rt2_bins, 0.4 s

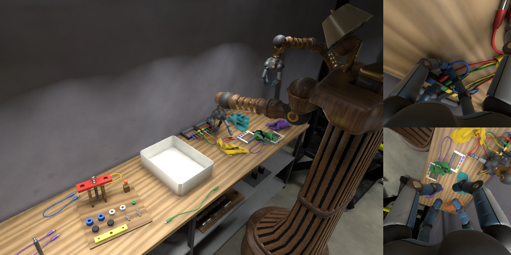R 536 -126 486, 0 0 -100, 98 -20 0, 44, tips 0 -32 178, 31 0 179, 0 31 178, -32 0 179. L 802 83 25, -2 15 -99, -97 -23 -2, 163, tips 0 148 155, 13 1 177, 0 -34 132, -14 -1 177. Base. Camera -479 1331 1170, 66 -52 -54, -59 -81 5

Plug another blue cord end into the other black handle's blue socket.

0 128 128 128 128 128 128 198 128 128 128 128 128 128 128 128 128 128 128 128 130 128 150 128 128 114 43 128 128 128 128 128 128 128 128 128 128 128 128 128 128 128
